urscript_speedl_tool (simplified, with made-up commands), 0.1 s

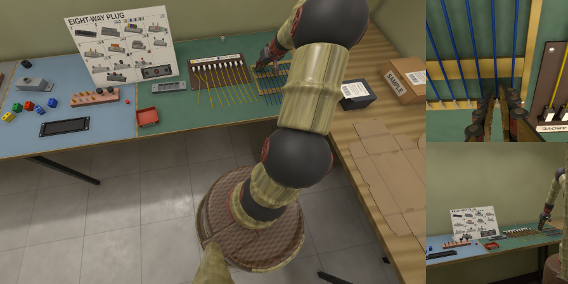R 244 707 755, -8 88 46, -98 0 -18, 9. Base. Camera 737, 0 91 42, 100 0 0

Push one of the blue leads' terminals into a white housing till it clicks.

speedl(in_tool([0.008, 0.002, 0.009, 0.00, 0.00, 0.00]), a=5)
rq_move(237)
set_base([0.000, 0.000, 0.00])
